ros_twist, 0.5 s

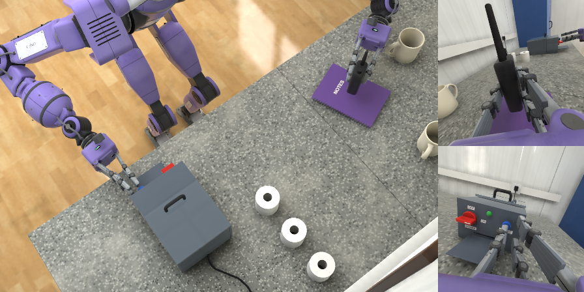R 466 -366 910, 99 14 -7, 14 -99 0, 16. L 599 384 934, 50 -85 -17, -86 -51 0, 33. Camera 1072 -406 2370, -34 20 -92, 59 81 -5

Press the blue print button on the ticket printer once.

right_twist: {linear: {x: 0.035, y: 0.002, z: 0.001}, angular: {x: 0.00, y: 0.00, z: 0.00}}
right_gripper: {position: 0.016}
left_twist: {linear: {x: 0.000, y: 0.000, z: 0.000}, angular: {x: 0.00, y: 0.00, z: 0.00}}
left_gripper: {position: 0.000}
